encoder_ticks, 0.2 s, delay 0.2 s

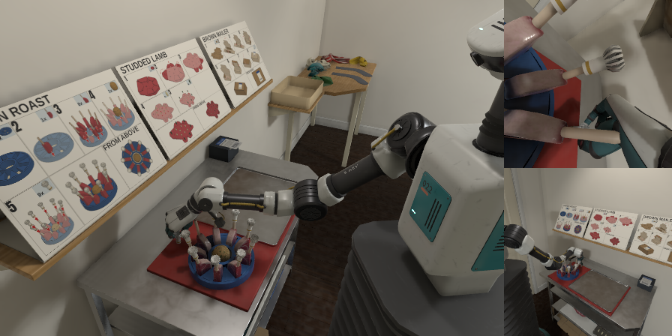R joints 31 20 57 28 -47 -53, 606 -424 57, 21 -36 -91, 87 50 0, 12, tips 15 26 125, 15 63 126, 6 44 71, -10 40 63, -21 39 57. Torso joints 444. Base. Camera 468 443 884, -11 -83 -54, -99 11 3
2400,2272,2701,2361,1508,1447,12,15,26,125,15,63,126,6,44,71,-10,40,63,-21,39,57,444,0,0,2048

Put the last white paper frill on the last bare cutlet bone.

2380,2335,2885,2451,1319,1455,0,16,37,122,17,53,123,6,44,67,-10,40,59,-21,40,54,444,0,0,2048
